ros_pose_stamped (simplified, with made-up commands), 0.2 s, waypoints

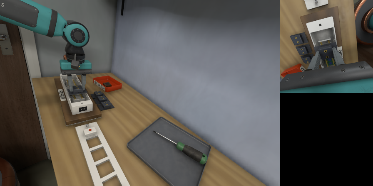R 576 127 101, 0 0 -100, -98 -21 0, 39. Camera 584 -435 389, 43 78 -45, 90 -39 19
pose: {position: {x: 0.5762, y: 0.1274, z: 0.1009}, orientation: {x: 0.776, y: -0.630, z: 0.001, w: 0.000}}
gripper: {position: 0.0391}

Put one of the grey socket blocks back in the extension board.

pose: {position: {x: 0.5762, y: 0.1275, z: 0.0954}, orientation: {x: 0.776, y: -0.631, z: 0.001, w: 0.000}}
gripper: {position: 0.0332}
